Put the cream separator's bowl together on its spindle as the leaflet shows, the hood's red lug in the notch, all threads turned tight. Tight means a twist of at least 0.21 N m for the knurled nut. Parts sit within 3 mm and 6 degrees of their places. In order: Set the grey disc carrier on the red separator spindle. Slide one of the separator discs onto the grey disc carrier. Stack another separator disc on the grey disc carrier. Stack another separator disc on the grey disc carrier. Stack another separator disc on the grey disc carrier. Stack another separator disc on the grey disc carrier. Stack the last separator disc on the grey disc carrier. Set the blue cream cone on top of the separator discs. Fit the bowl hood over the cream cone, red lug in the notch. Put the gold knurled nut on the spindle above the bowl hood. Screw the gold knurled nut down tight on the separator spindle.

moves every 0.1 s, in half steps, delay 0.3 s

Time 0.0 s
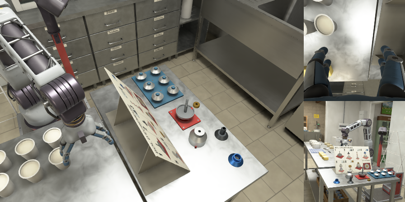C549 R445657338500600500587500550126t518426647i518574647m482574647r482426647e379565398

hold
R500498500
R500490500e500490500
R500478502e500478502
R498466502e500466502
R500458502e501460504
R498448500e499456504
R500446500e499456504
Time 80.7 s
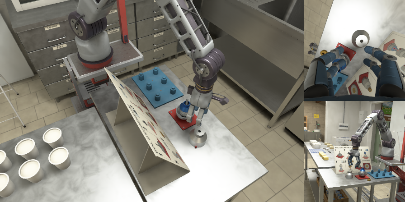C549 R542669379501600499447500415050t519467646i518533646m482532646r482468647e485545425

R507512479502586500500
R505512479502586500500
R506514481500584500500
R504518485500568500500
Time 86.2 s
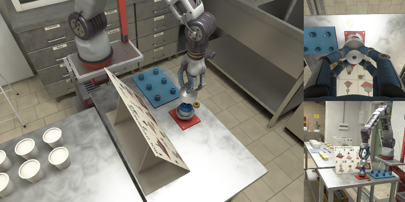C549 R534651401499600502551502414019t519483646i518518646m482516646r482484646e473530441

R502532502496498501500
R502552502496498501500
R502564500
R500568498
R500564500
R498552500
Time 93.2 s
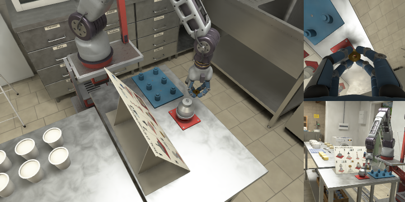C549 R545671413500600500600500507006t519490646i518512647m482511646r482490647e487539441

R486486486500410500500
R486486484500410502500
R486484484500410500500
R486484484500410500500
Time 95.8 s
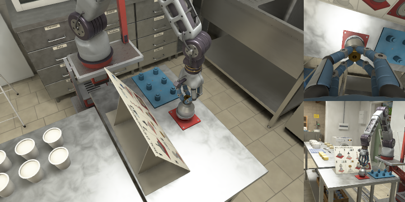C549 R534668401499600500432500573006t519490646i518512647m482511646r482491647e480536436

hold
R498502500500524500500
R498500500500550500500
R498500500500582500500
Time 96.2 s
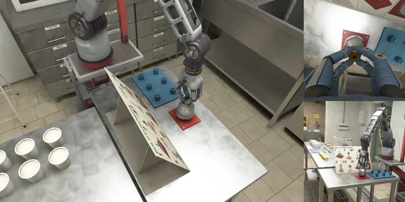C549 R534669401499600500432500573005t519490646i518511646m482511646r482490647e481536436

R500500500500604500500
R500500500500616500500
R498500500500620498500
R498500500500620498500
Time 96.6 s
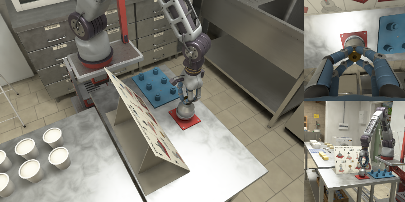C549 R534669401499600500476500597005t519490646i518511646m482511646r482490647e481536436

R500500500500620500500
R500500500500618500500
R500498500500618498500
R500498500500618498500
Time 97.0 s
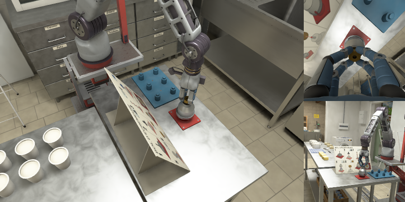C549 R534669401500600500548500588005t519490646i518511646m482511646r482490647e481536436

R500498500502620498500
R500498500502620500500
R500498500500620500500
R500500500500618500500
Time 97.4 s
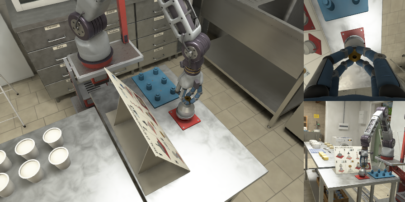C549 R534669401500600500599500514005t519490646i518511646m482511646r482490647e481536436

R500498500500618498500
R500498500500618498500
R500498500500620500500
R500500500500620500500
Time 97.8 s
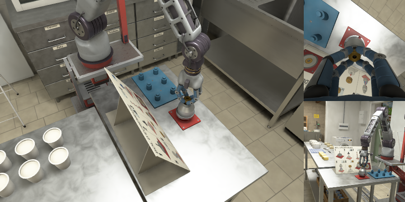C549 R534669402500600500577500436005t519490646i518511647m482511646r482490647e481536436

R500500498500620500500
R500498498500618498500
R500498498500618498500
R500498500500620498500
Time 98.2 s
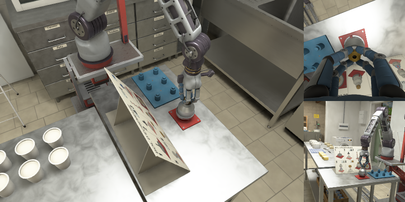C549 R534669402500600500515500401005t519490646i518511647m482511646r482490647e481536436

R500500500502620500500
R500498500502620500500
R500498500500618500500
R500498500500618500500
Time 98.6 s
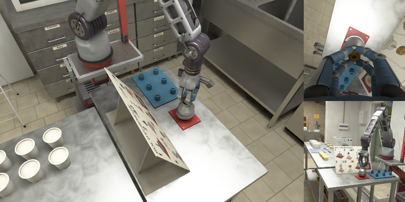C549 R534669402500600500429500430005t519490646i518511646m482511646r482490647e481536436

R500500500500616500500
R498500500500596500500t499506497m501493497r501508497
R498498500500570500500
R498498500500540500500
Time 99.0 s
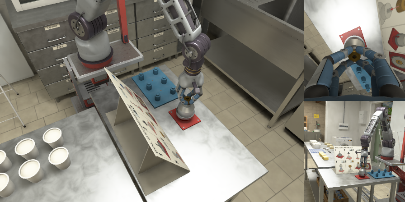C549 R534669402500600500400500505005t519490646i518511646m482511646r482490647e481536436

hold
hold
hold
Rt500503499i500496499m500497499r500504499
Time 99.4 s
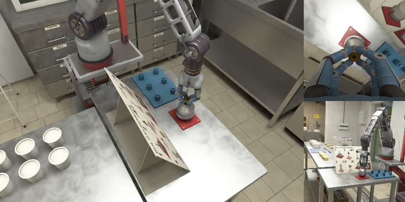C549 R534669402500600500407500538005t519490646i518511646m482511646r482490647e481536436

R500500500500498500500t500500501i500499500m500499500r500501500
R500500500500496500500t500499500i500501500m500501500r500499500
hold
R500500500500494500500t500499499i500501499m500501499r500499499
R500500500500488500500t500498500i500501500m500502500r500499500
R500500500500470500500t500495500i500506500m500506500r500495500
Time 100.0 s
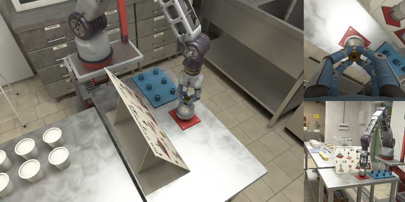C549 R534669402500600500407500536008t519488647i518512647m482512646r482488647e481536436

R500500500500448500500t499491500i500509500m500509500r500490500
R500500500500418500500t499493500i500509500r500490499
R500500500498392500500t500497500i500504500m500503500r500495499
R500500500498378500500i500499500r500500499
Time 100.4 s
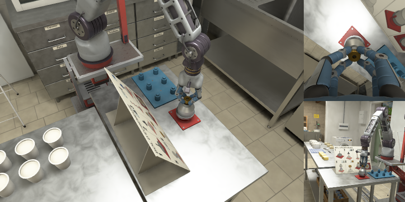C549 R534669402500600500402500522015t519485646i518515647m482515646r482486647e481536436

R500500500500374500500t500501500i500498500r500502500
R498500500500372502500
R498500500500372502500
R500500500500372500500
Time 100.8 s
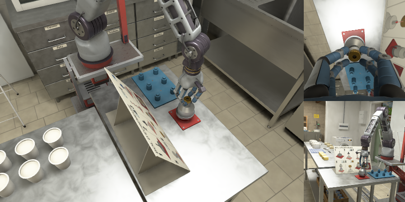C549 R534669402500600500420500440024t519480646i518520647m482520646r482480646e481536436

R500500498500374500500
R500500500498374500500
R500500500498374500500
R500500500500372500500
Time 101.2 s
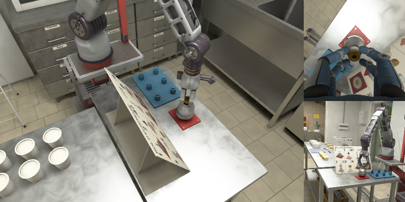C549 R534669401500600500486500401023t518480646i518519647m482520646r482480646e481536436

R500500500500372502500
R500500500500374502500
R500500500500374500500
R500500500500374500500
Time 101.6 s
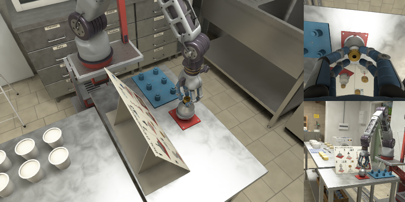C549 R534669401500600500568500427023t518480646i518519647m482520646r482481646e481536436

R500500500498374500500
R500500500498372500500
R500500500500372502500
R500500500500374502500
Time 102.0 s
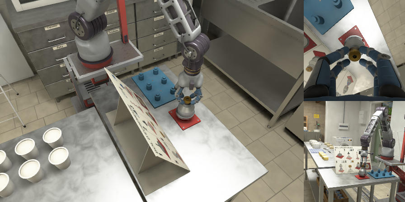C549 R534669401500600500599500517023t518480646i518519647m482520646r482481646e481536436

R500500500500374500500
R500498500498374500500
R500500500498376500500
R500500502500398500500
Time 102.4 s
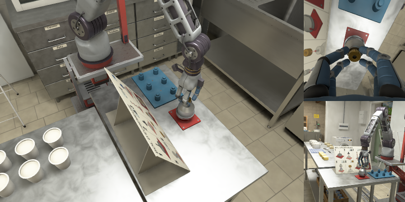C549 R534669401500600500549500587023t518480646i518519647m482520646r482481646e481536436

R500500500500424500500
R500500500500458500500
hold
hold
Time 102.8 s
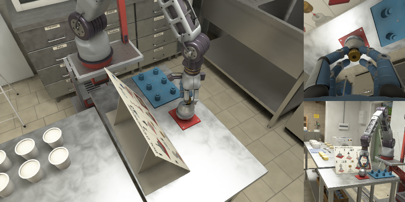C549 R534669402500600500479500598023t518480646i518519647m482520646r482481646e480536436

hold
Rt500503500i500496500m500498500r500503500
Rt500505500i500495500m500496500r500504500
Ri500495500r500504500
Rt500505500i500495500m500496500r500504500
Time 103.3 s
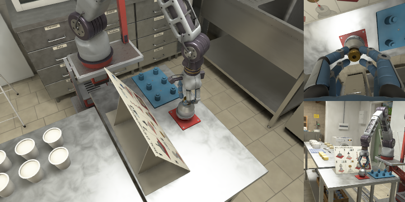C549 R534669401500600500472500596022t518481646i518519647m482520646r482481646e480536436

R500500500500502500500t500505500i500495500m500496500r500504500
Rt500505500i500495500m500496500r500504500
R500500500500506500500t500505500i500494500m500496500r500499500
R500500500500512500500t500505500i500500499m500501500r500499500
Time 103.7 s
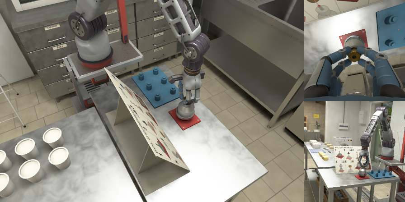C549 R534669401500600500472500596011t518487646i518513647m482516646r482485646e480536436

R500500500500530500500t500506500
R502500500500552500500t500503498i500495498m500497499r500503499
R500500500500584500500t500505497i500489497m500489497r500509497
R500500502500608500500t500509495i500483494m500483494r500514495
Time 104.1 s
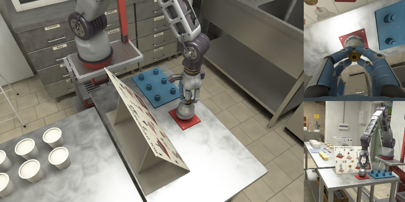C549 R534669401500600500479500598005t519490648i518511647m482515647r482485647e480536436

R502500500500622500500t500511495i500484493m500484493r500514494
R502500500500626500500t499507497i500490495m500490496r500509496
R500500498500628498500t499506497i500489495m500490496r500511496
R500500498500628498500t499507497i500488494m500488495r500512495
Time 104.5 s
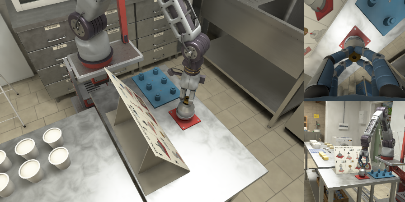C549 R534669402500600500549501587000t519494646i518507646m482512646r482487646e481536436

R500500498502628498500t499508496i500486493m500486494r500514494
R500500498502626500500
R500500498502626500500
R500500498500628500500
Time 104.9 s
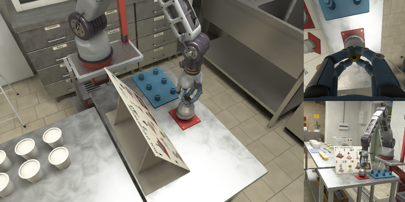C549 R534669402500600499596500527000t519494646i518507646m482512646r482487646e481536437

R498498498500628500500
R498498498500628498500
R498500498500626498500
R498500498502626500500
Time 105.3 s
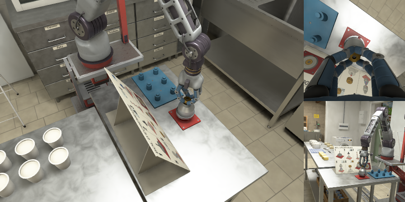C549 R534669402500600500582500442000t519495645i518506646m482512646r482487646e481536436

R496500501502628500500
R496498501500628500500
R496498501500628498500
R498500500500626498500
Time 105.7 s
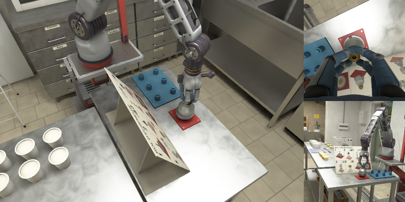C549 R534669401500600500507500400000t519496645i518506645m482511646r482487646e481536436

R498498502500626498500
R498498502502628500500
R498500502502628500500
R500500502500624500500
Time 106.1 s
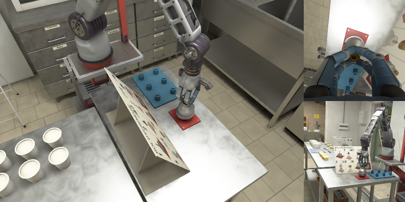C549 R534669401500600499420500440000t519496645i518506646m482511646r482487646e481536436

R500498502500602500500
R500498502500576498500
R500498502500542498500
hold
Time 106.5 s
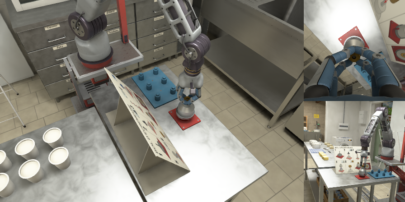C549 R534669401500600500401500512000t519496645i518506645m482511646r482487646e481536436

hold
hold
Rt499504498i500489495m500489495r500512495
Rt499496500i500499498m500497498r500505498
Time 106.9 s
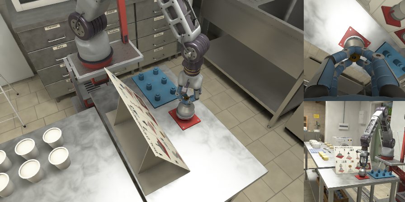C549 R534669401500600500407500537000t519496645i518506646m482511646r482487646e481536436

R502498502500498500500t499488501i500509500m500505500r500496500
R502500502500496500500t499486502i500513501m500508501r500494501
R500500502500492502500t499486502i500513502m500508501r500493501
R500500500500486502500t500493501i500511501r500496501
R500500500500470500500t500499500i500504500m500502500
R500500500500448500500i500499500
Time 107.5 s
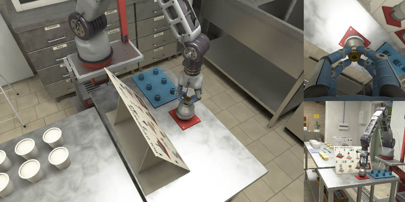C549 R534669402500600500407500536016t519483646i518515646m482517646r482483646e481536436

R500500500500418500500i500498500
R500500500498392500500
R500500500498378500500
R500498500500374500500
